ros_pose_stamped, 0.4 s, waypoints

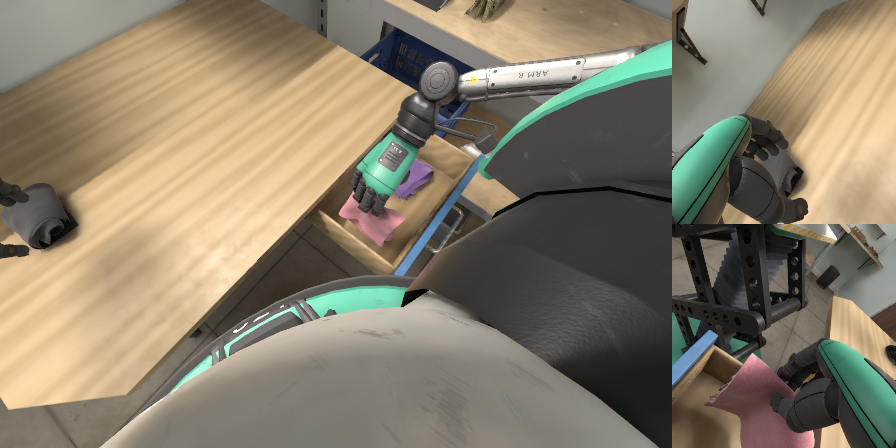R 248 -242 848, -1 3 -100, -36 93 3, 5, tips 18 40 122, 23 61 126, 4 60 126, -13 56 122, -27 56 109. L 424 265 954, 14 -2 -99, -98 16 -15, 62, tips 15 -9 125, 21 -86 126, 4 -86 126, -13 -86 122, -28 -88 109. Base. Head -30 62. Camera 97 -32 1295, 31 -23 -92, -50 -87 5
right_pose: {position: {x: 0.2480, y: -0.2417, z: 0.8483}, orientation: {x: 0.182, y: -0.983, z: -0.017, w: 0.003}}
right_gripper: {position: 0.0050}
right_thumb: {thumb_x: 0.0179, thumb_y: 0.0404, thumb_z: 0.1223}
right_index: {index_x: 0.0231, index_y: 0.0611, index_z: 0.1260}
right_middle: {middle_x: 0.0039, middle_y: 0.0597, middle_z: 0.1256}
right_ring: {ring_x: -0.0128, ring_y: 0.0562, ring_z: 0.1223}
right_little: {little_x: -0.0271, little_y: 0.0555, little_z: 0.1089}
left_pose: {position: {x: 0.4244, y: 0.2648, z: 0.9541}, orientation: {x: -0.646, y: 0.760, z: -0.056, w: 0.047}}
left_gripper: {position: 0.0620}
left_thumb: {thumb_x: 0.0151, thumb_y: -0.0087, thumb_z: 0.1247}
left_index: {index_x: 0.0212, index_y: -0.0856, index_z: 0.1256}
left_middle: {middle_x: 0.0037, middle_y: -0.0857, middle_z: 0.1255}
left_ring: {ring_x: -0.0128, ring_y: -0.0861, ring_z: 0.1217}
left_little: {little_x: -0.0276, little_y: -0.0881, little_z: 0.1090}
base: {forward: 0.0000, left: 0.0000, turn_left: 0.000}
head: {pan: -0.523, tilt: 1.082}

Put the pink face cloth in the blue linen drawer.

right_pose: {position: {x: 0.2467, y: -0.2382, z: 0.8334}, orientation: {x: 0.182, y: -0.983, z: -0.017, w: 0.001}}
right_gripper: {position: 0.0000}
right_thumb: {thumb_x: 0.0189, thumb_y: 0.0685, thumb_z: 0.1085}
right_index: {index_x: 0.0203, index_y: 0.0408, index_z: 0.1178}
right_middle: {middle_x: 0.0049, middle_y: 0.0488, middle_z: 0.1207}
right_ring: {ring_x: -0.0127, ring_y: 0.0532, ring_z: 0.1220}
right_little: {little_x: -0.0272, little_y: 0.0555, little_z: 0.1089}
left_pose: {position: {x: 0.4241, y: 0.2648, z: 0.9544}, orientation: {x: -0.646, y: 0.760, z: -0.059, w: 0.049}}
left_gripper: {position: 0.0617}
left_thumb: {thumb_x: 0.0152, thumb_y: -0.0092, thumb_z: 0.1247}
left_index: {index_x: 0.0211, index_y: -0.0859, index_z: 0.1256}
left_middle: {middle_x: 0.0037, middle_y: -0.0859, middle_z: 0.1255}
left_ring: {ring_x: -0.0127, ring_y: -0.0863, ring_z: 0.1217}
left_little: {little_x: -0.0275, little_y: -0.0879, little_z: 0.1091}
base: {forward: 0.0000, left: -0.0003, turn_left: 0.000}
head: {pan: -0.521, tilt: 1.079}
